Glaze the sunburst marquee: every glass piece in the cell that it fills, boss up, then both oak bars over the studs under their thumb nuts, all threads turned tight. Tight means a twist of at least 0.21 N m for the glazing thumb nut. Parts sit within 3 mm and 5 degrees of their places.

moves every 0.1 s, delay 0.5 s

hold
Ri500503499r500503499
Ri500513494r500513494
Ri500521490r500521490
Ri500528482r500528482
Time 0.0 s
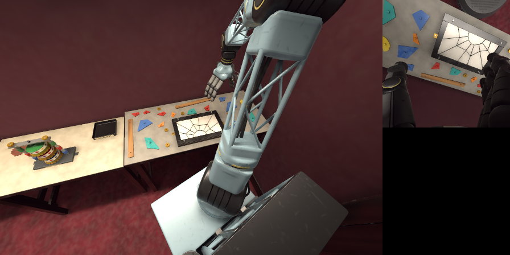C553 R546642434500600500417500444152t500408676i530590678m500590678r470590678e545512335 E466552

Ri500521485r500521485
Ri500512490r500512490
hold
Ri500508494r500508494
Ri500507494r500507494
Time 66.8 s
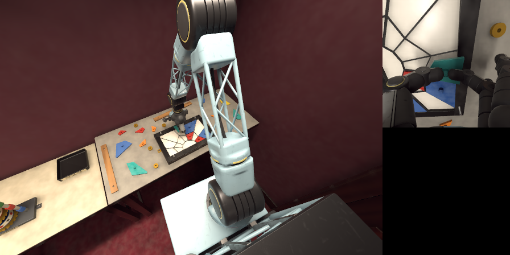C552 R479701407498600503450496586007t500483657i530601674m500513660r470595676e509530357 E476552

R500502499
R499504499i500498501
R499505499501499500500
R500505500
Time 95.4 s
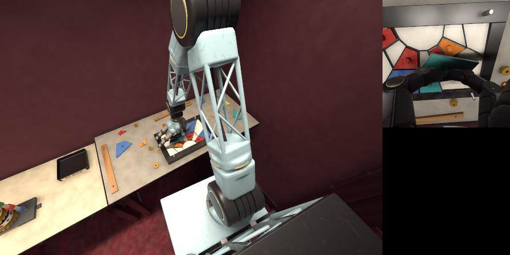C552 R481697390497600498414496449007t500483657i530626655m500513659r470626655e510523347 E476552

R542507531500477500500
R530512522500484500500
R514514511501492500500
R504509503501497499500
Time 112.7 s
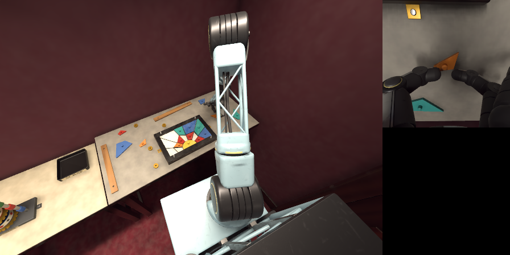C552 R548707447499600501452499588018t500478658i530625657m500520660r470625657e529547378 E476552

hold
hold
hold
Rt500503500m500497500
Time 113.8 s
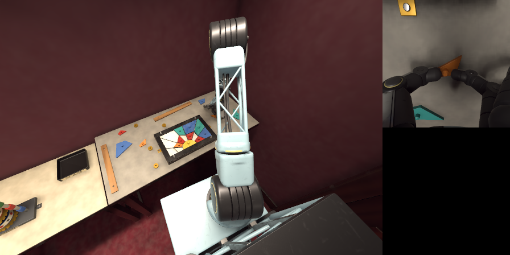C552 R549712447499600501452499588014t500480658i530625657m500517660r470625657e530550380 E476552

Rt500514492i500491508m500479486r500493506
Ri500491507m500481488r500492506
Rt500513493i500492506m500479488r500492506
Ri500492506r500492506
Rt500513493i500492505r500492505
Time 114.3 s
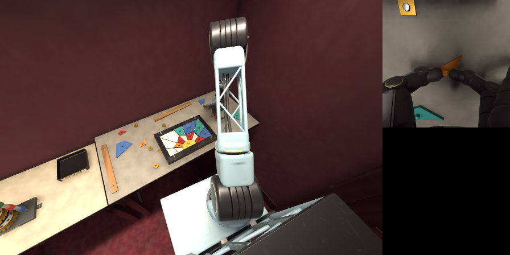C552 R549712447499600501452498588008t500482657i530623659m500514659r470622659e530550380 E476552

Ri500492505m500479487r500492505
Rr500492505
Ri500513491r500513491
Ri500513491r500513491
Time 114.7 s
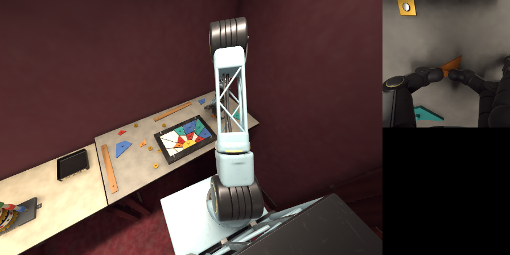C552 R549712447499600501452498588007t500483657i530613667m500513659r470613666e530550380 E476552

Ri500513491r500513491
Ri500509493r500512490
hold
Ri500505496r500505495
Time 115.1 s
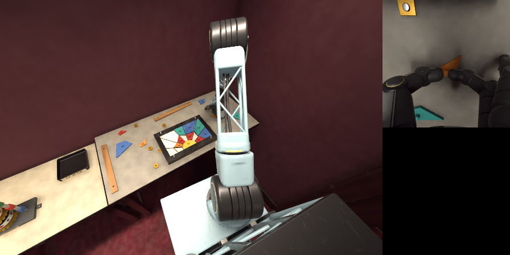C552 R549712447499600502452498588007t500483657i530608669m500513659r470608670e530550380 E476552

Ri500504496
hold
hold
hold
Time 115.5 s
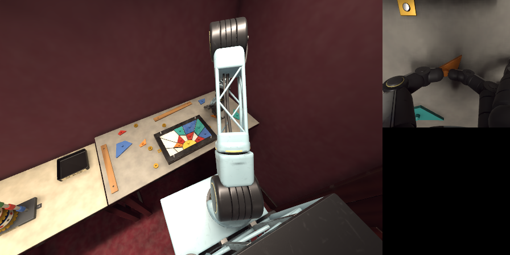C552 R549712447499600501452498588007t500483657i530622659m500513659r470625657e530550380 E476552

R497491495500503500500
R492481489500507500500
R481474477500515500500
R471475466500523500500e468473471
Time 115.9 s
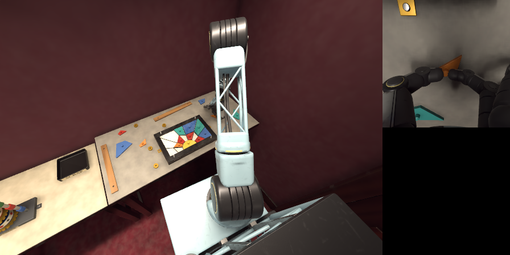C552 R549712447499600501452498588007t500483657i530623659m500513659r470626655e530550380 E476552

R466479459500528500500e463474468
R464484455499530500500e463477468
R463489454499531500500e464481468
R463492455499531500500e465484469
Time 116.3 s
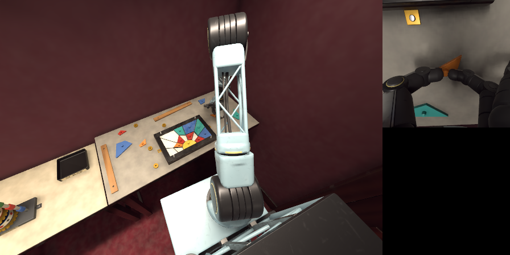C552 R545706442499600502463498593007t500483657i530622659m500513659r470626655e525544374 E476552

R463495455499530500500e466487470
R464498456499530500500e467490471
R465503456499530500500e468494474
R466507458500528500500e470497477
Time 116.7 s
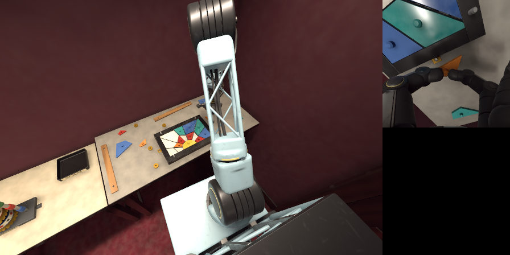C552 R529698423500600502507498600007t500483657i530622659m500513659r470626655e510533360 E476552

R474513468500521500500
R484515481499513500500
R493511492499506501500
R498504497
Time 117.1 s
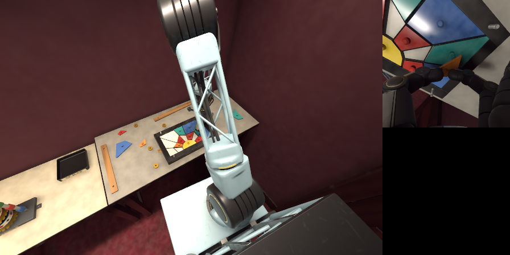C552 R514697404501600502552498586007t500483657i530622659m500513659r470626655e496528347 E476552

hold
hold
hold
hold
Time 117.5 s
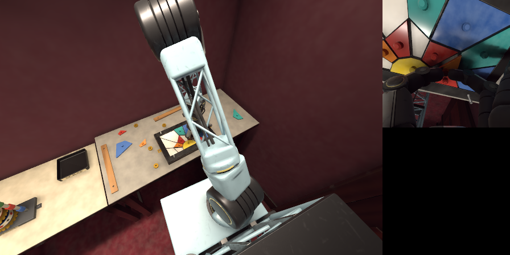C552 R506703394501600502570498572007t500483657i530622659m500513659r470626655e489529344 E476552

R501502500500502500500
R500505500500503500500
R500506500
R501505500500501500500
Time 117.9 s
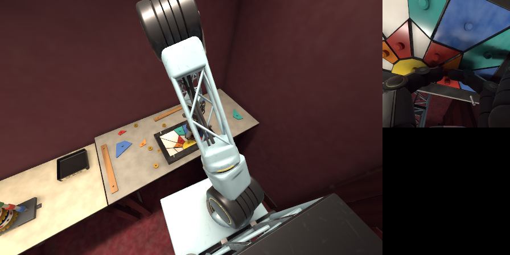C552 R506703394501600502570498572007t500483657i530622659m500513659r470626655e490529345 E476552

R501505500
R500505500
hold
hold
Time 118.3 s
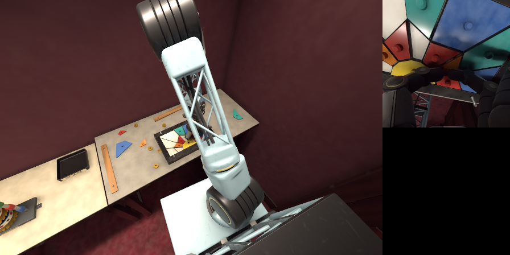C552 R506704393501600502572498570007t500483657i530622659m500513659r470626655e490530346 E476552

Rt500510495i500504497m500484491
R500500500t500503498i500501499m500494497
Rt500499500i500499500m500499500
Ri500499501m500501500
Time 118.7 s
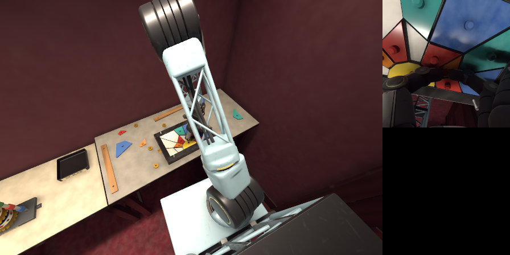C552 R506706394501600502572498569007t500483657i530622659m500513659r470626655e490531348 E476552

Rt500499500
Rt500499500m500501500
Rt500497500i500499501m500503500
Rt500495500m500504500
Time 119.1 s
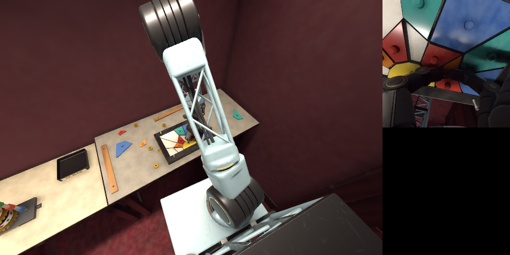C552 R506706394501600502572498569009t500482657i530622659m500514660r470626655e490531348 E476552

hold
Rt500498500m500502500
R500499501
R501491506500502500500
R503483514500506500500t500501500i500501499r500499501
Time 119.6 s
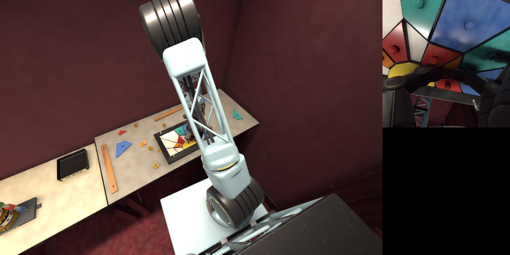C552 R506706394501600502572498569013t500480657i530623659m500516660r470626655e490531348 E476552

R506482532500512500500t500501501m500501500
R508487549500518500500i500502498
R510492559499522499500r500499501
R511494561500523500500e480529523
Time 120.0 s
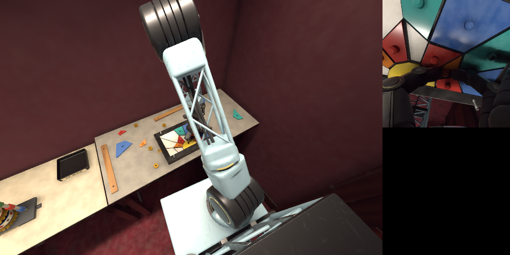C552 R506706394501600501572499569018t500477657i530623659m500519660r470626655e490530347 E476552

R511495561501523500500i500503497e485531526
R511497561501522500500e489532528
R511498561501522500500
R511499561501523500500i500504496
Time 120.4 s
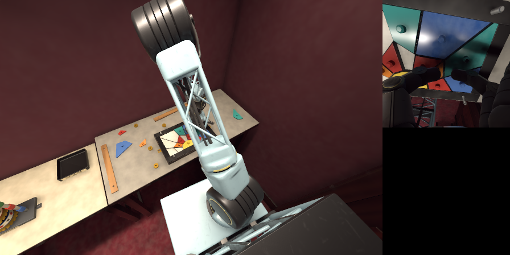C552 R509699410501600501585499552018t500478658i530622659m500519660r470626656e483536350 E476552

R511500561501523500500
R511502561501522500500
R511503561501522500500
R511504560501523501500
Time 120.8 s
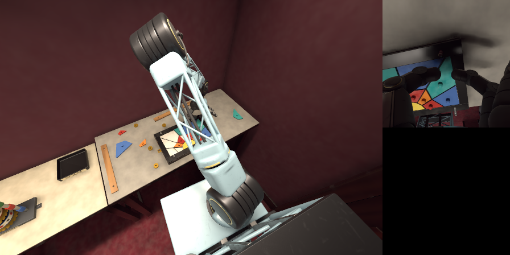C552 R513697437501600500598499520018t500478658i530622659m500520660r470625656e477550362 E476552

R511507559501523501500e515546532
R510510555502521500500
R506515539502514500500
R503517522501507501500
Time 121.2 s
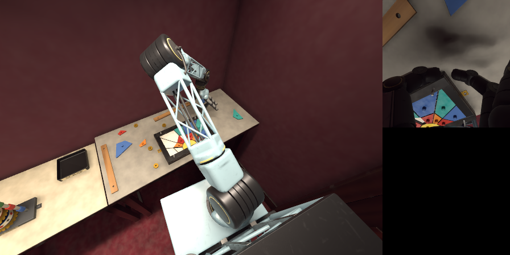C552 R518697464502600499599498485018t500478658i530622659m500520660r470625656e479568377 E476552

R502512509501503501500
hold
hold
hold
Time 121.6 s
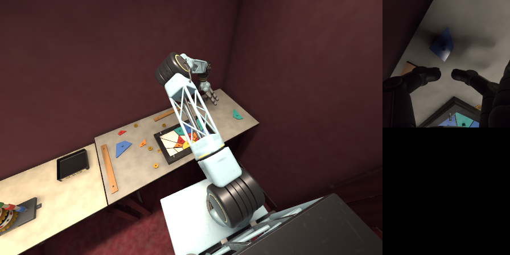C552 R522701488502600499589497454018t500478658i530622659m500520660r470625656e486587389 E476552

R501507500501500500500
R502513499
R502515499
R501512500500501500500
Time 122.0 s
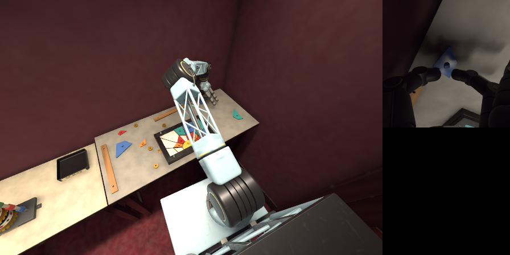C552 R523705492501600499587498450018t500478658i530622659m500520660r470625656e488591392 E476552

R500509500
R500505500
R500502500
hold
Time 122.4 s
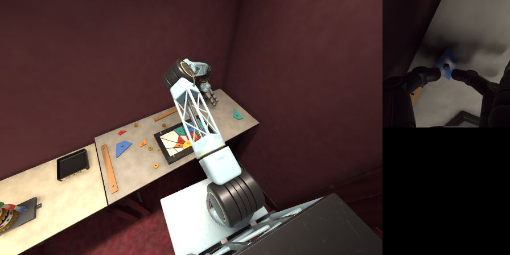C552 R523709491501600500587499450018t500478658i530622659m500520660r470625656e488592392 E476552

hold
hold
Rt500503500i500503497m500497500
Rt500505500m500495500
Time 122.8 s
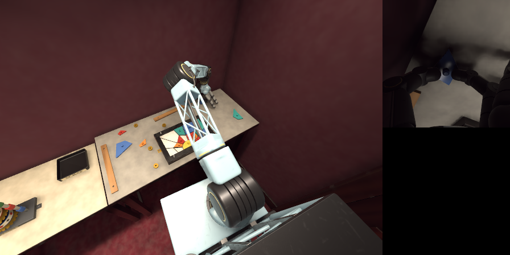C552 R524712491501600500586499449018t500478658i530622659m500520660r470625656e488594393 E476552

hold
Rt500504500i500503497m500495500
Rt500499500m500500501
Rt500503498i500502498m500492496r500497503
Rt500509494i500498501m500484490r500493506
Rt500513492i500495504m500478486r500493506
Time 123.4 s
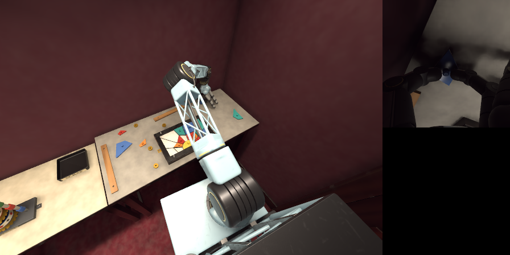C552 R524712491501600500586499449011t500481658i530621660m500516660r470625656e488594393 E476552

Ri500493505m500481488r500492506
Rt500514493i500495504m500479488r500492506
Ri500496502r500492506
Rt500514492i500499501r500492505
Rm500479487r500492505
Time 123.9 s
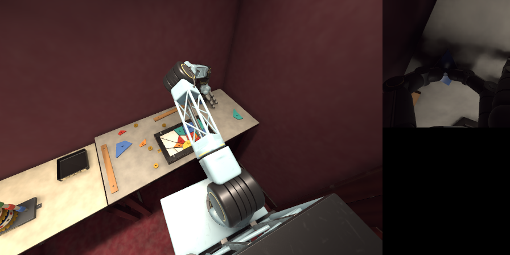C552 R524712491501600500586499449007t500482657i530616664m500513659r470620661e488594393 E476552

Ri500509493r500513490
Ri500505496r500513491
Rr500513490
Ri500505496r500508493
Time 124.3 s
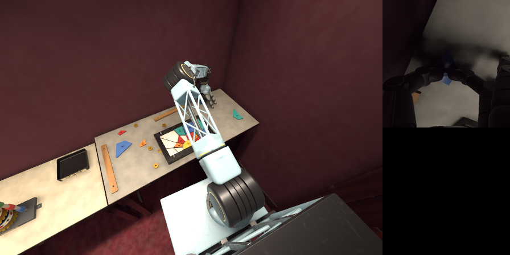C552 R524712491501600500586499449007t500483658i530609670m500513659r470611668e488594393 E476552

hold
hold
hold
hold
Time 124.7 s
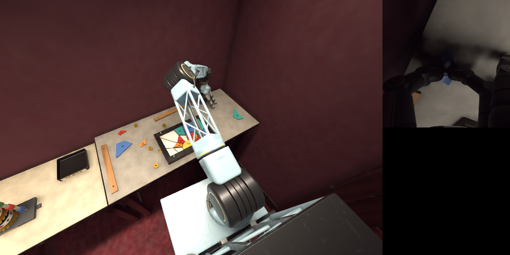C552 R524712491501600500586499449007t500483658i530610669m500513659r470621661e488594393 E476552

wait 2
R497490494500497500500
R494479486500494500500
R487473471500489500500e480465478
R482474458500484500500e475457470
R478478450500481500500e475453464
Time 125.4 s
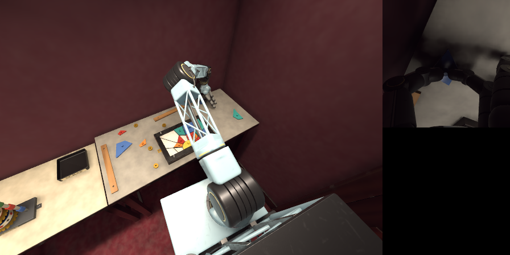C552 R524712491501600500586499449007t500483658i530611668m500513659r470626656e488594393 E476552

R477482446500480499500
R476486445499480499500
R475489444499479500500
R476490444499478500500
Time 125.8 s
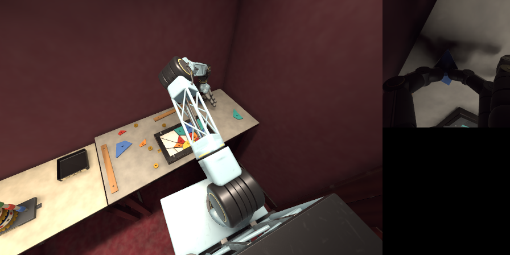C552 R519704482501600500592499461007t500483657i530611668m500513660r470626656e481580384 E476552

R476492444499479499500
R476494444499479499500
R476495444499479499500
R476496444499479500500e498472464
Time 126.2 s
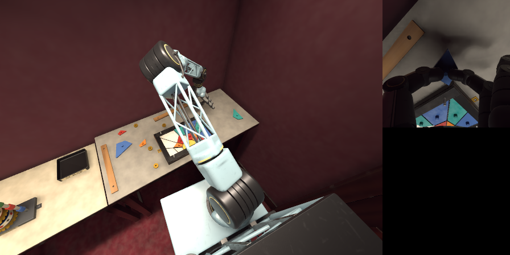C552 R509697459501600502599499490007t500483657i530611668m500513660r470626656e474560367 E476552

R475497444499479500500e500474465
R475498445499478500500
R476499445499478500500
R476501444499479499500
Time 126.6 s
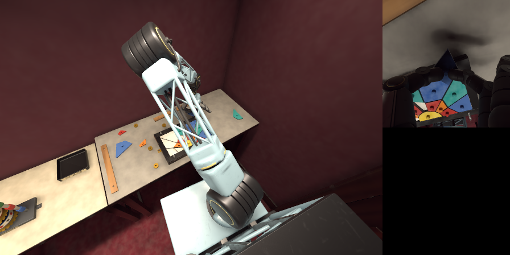C552 R499693435501600502597498522007t500483657i530611668m500513660r470626656e473543351 E476552

R476503445499479499500
R476504445499479500500
R476506445499480500500
R476511446499480500500
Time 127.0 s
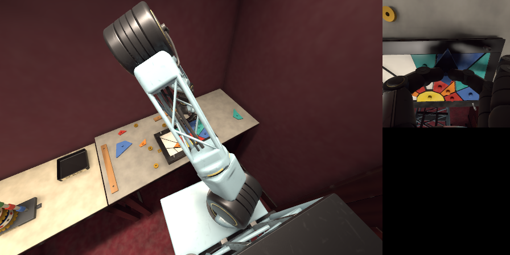C552 R489692411501600503585498553007t500483657i530611668m500513660r470626656e474532336 E476552

R478515450499481500500
R485518465499486500500
R491518479499492500500
R496512491499496501500
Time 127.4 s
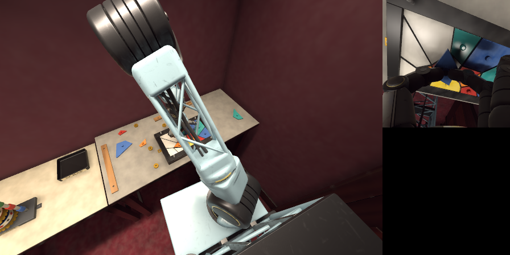C552 R478694386501600503564498577007t500483657i530611668m500513660r470626656e476524323 E476552

R499503498
hold
hold
hold
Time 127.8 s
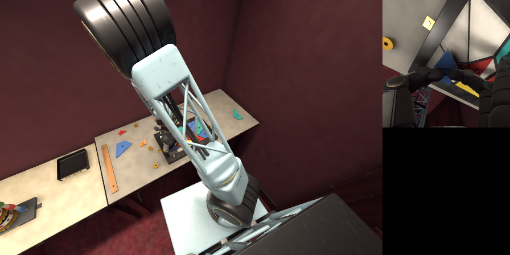C552 R470701367501600503542497590007t500483657i530611668m500513660r470626656e475525322 E476552

R500500500
R500500500
hold
R500500501
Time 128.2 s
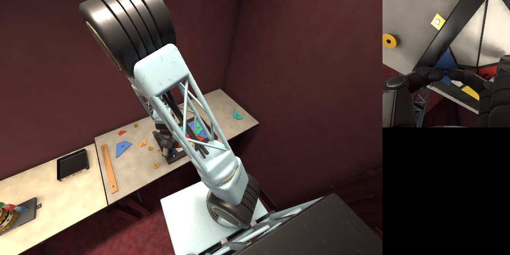C552 R469702366500600502540498591007t500483657i530611668m500513660r470626656e476525324 E476552

hold
hold
hold
R501502500501501499500
R501505500501502499500
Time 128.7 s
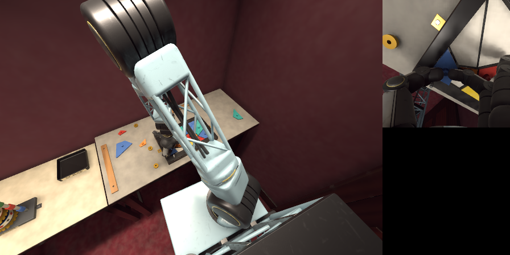C552 R469703366500600502541498591007t500483657i530611668m500513660r470626656e476525324 E476552

R500506500
R500505501
R501504500500500499500
R500504500
hold
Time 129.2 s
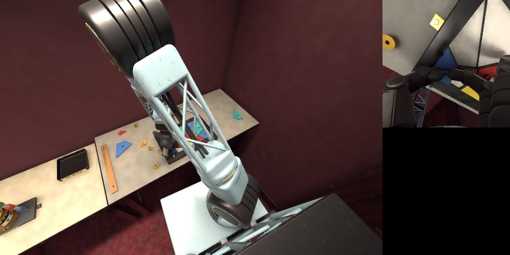C552 R469704366501600503542497591007t500483657i530611668m500513660r470626656e475526324 E476552

hold
hold
R500502500t500510494i500504497m500484491
Rt500504498i500502499m500494497
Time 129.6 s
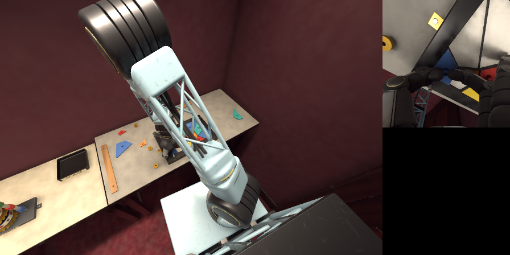C552 R469706366502600503542497591007t500483657i530611668m500513659r470626656e473527326 E476552

Rt500499500i500501500m500499500
Rm500501500
Rt500499500
Rt500499500m500501500
Rt500496500m500503500
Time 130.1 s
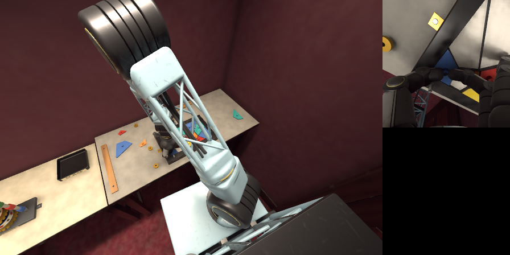C552 R469706366502600503542497591007t500483657i530611668m500513660r470626656e473527325 E476552

Rt500494501i500505496m500506501
Rt500494501i500508494m500507501r500499501
Rt500495501i500506495m500504500
R499499500i500505496m500501500
R494492502t500497501i500506494
R487484504500499500500t500499501i500509493
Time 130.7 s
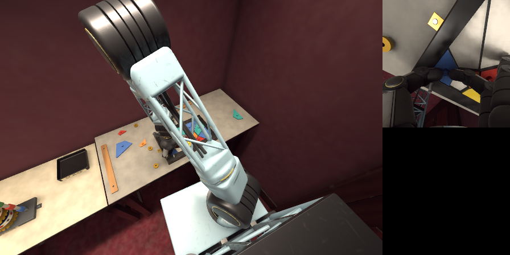C552 R469706366502600503542497591012t500480657i530610669m500516659r470626656e473528326 E476552

R471481509500497501500t500502500
R457484515500496501500t500503500e481504475
R448489518500496500500e473511480
R445494517500495500500e474515488
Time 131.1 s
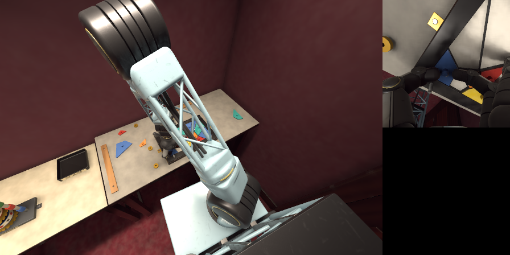C552 R469706366502600502542497591022t500475658i530616664m500521660r470625657e472527324 E476552

R445498518500495500500
R446503519499495500500
R447508518500495501500
R451513516500496501500
